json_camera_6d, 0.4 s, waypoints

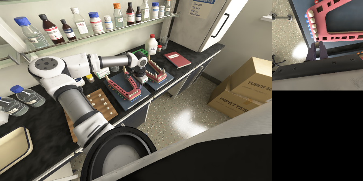R 21 -29 657, 0 61 79, -61 -63 48, 13. Base. Camera 611, 0 -61 -79
{"arm": {"position": [0.021, -0.029, 0.657], "rotation": [-0.795, 0.483, -0.368, -0.607, -0.630, 0.485], "gripper": 0.013}, "base": [0.000, 0.000, 0.000]}

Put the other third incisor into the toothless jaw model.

{"arm": {"position": [0.020, -0.012, 0.679], "rotation": [-0.794, 0.483, -0.369, -0.607, -0.628, 0.486], "gripper": 0.009}, "base": [0.000, 0.000, 0.000]}
